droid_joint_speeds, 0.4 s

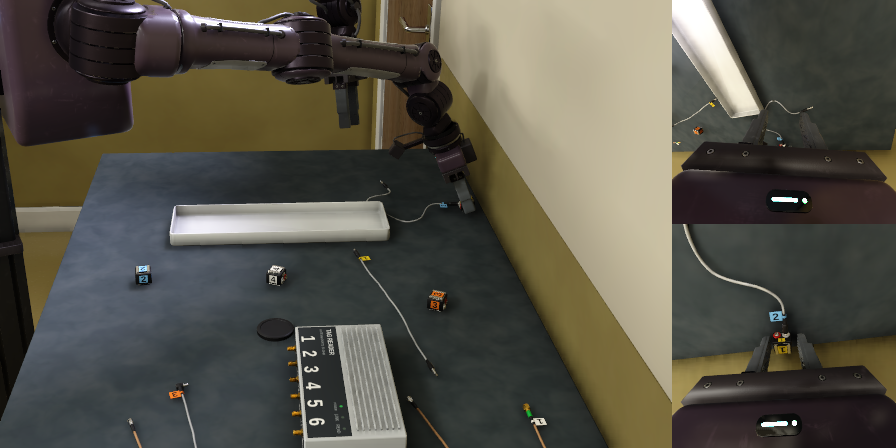R joints 81 -3 -116 21 -58 1 148, 732 -158 18, 35 -18 -92, 44 90 0, 37. L joints 111 14 -127 76 -47 35 116, 576 23 141, -3 -29 -96, 71 67 -22, 45. Torso joints 763. Base. Camera -206 -1400 734, 42 79 -45, 89 -46 2

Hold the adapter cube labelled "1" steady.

[-0.01, -0.03, -0.01, -0.05, 0.00, 0.02, -0.01, 1.00, 0.00, 0.00, 0.00, 0.00, 0.00, 0.00, 0.00, 0.59, 0.000, 0.000, 0.000, 0.000]
